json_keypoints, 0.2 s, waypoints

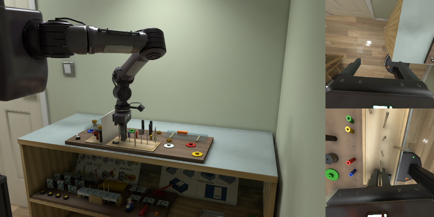R 423 -253 47, -1 0 -100, -99 -17 1, 10. L 481 421 290, 0 0 -100, 0 -100 0, 110. Base. Camera -648 -799 497, 92 31 -25, 32 -95 0
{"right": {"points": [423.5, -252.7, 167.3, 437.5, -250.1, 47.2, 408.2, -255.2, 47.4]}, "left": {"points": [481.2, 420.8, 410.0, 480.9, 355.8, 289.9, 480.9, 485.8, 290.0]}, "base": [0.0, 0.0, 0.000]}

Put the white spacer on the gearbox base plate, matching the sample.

{"right": {"points": [422.2, -253.4, 159.8, 441.1, -249.6, 39.8, 403.0, -256.0, 39.8]}, "left": {"points": [480.8, 420.8, 409.8, 480.6, 355.9, 289.7, 480.6, 485.9, 289.8]}, "base": [0.0, -0.1, 0.000]}
